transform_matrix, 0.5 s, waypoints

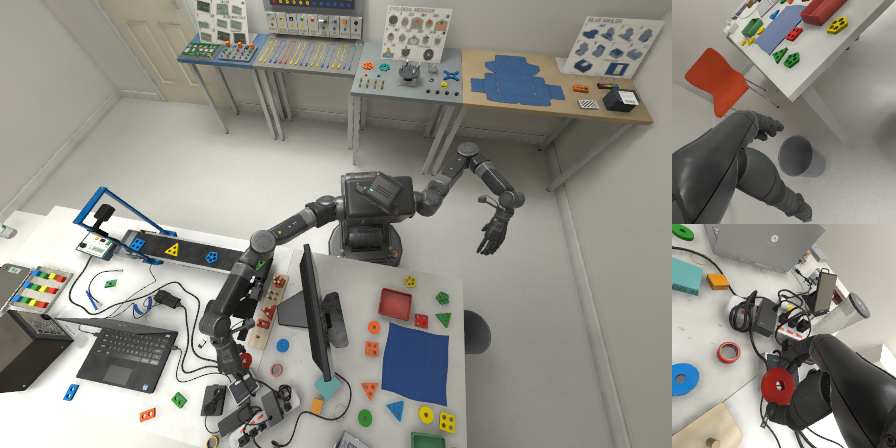R 684 -548 128, 1 0 -100, 98 19 1, 45, tips 15 17 124, 24 77 125, 6 77 125, -10 43 56, -22 42 51. L 247 471 73, 0 0 -100, -91 42 0, 96, tips 15 12 123, 21 -106 124, 4 -106 125, -13 -107 122, -28 -104 102. Base. Camera 700 -180 1163, -47 -1 -88, 5 100 -3
right matrix: -0.193 0.981 0.006 0.684 0.981 0.193 0.000 -0.548 -0.001 0.006 -1.000 0.128; gripper: 0.045; thumb: 0.015 0.017 0.124; index: 0.024 0.077 0.125; middle: 0.006 0.077 0.125; ring: -0.010 0.043 0.056; little: -0.022 0.042 0.051
left matrix: -0.423 -0.906 0.005 0.247 -0.906 0.423 0.002 0.471 -0.004 -0.004 -1.000 0.073; gripper: 0.096; thumb: 0.015 0.012 0.123; index: 0.021 -0.106 0.124; middle: 0.004 -0.106 0.125; ring: -0.013 -0.107 0.122; little: -0.028 -0.104 0.102
base: 0.000 0.000 0.000

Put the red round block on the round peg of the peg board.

right matrix: -0.642 0.767 0.000 0.599 0.767 0.642 -0.003 -0.538 -0.002 -0.002 -1.000 0.085; gripper: 0.030; thumb: 0.018 0.034 0.121; index: 0.023 0.068 0.124; middle: 0.006 0.069 0.123; little: -0.021 0.042 0.051
left matrix: -0.423 -0.906 0.006 0.247 -0.906 0.423 0.001 0.471 -0.004 -0.004 -1.000 0.073
